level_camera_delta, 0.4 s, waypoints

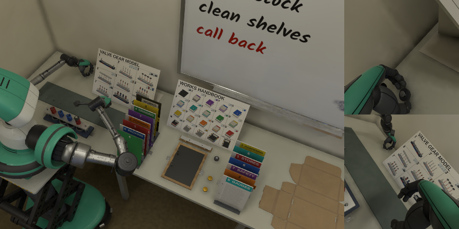R -344 1385 1047, 0 100 1, 1 -1 100, 48, tips 15 16 124, 24 78 126, 6 78 125, -10 40 66, -22 39 60. L -526 1559 1493, 0 100 0, -64 0 -77, 35, tips 15 -22 125, 24 -71 125, 6 -72 125, -10 -40 66, -21 -39 60. Base. Camera 1576, 2 80 60, 100 -3 0

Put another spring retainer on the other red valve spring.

R500500500500500500501t500499500i500500500m500500500r500500499l500500500 L500503500500500500485t500492499i500508500m500508500r500500500l500500500 B500500500
